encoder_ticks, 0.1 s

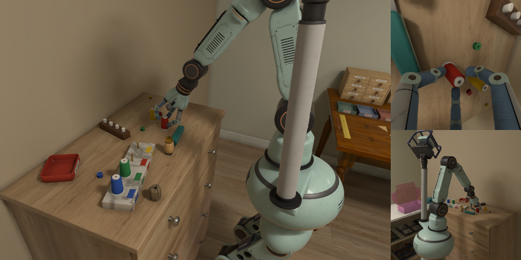R joints -12 7 132 1 8 25, 434 102 48, 43 12 -89, 88 -28 39, 43, tips 0 -29 147, 25 14 147, -26 15 146. Torso joints 287. Base. Camera -140 821 563, 44 -73 -52, -84 -55 6
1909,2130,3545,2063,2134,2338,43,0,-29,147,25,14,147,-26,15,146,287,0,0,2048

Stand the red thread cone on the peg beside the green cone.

1909,2136,3548,2062,2124,2339,20,0,-17,147,15,9,147,-17,10,146,287,0,0,2048
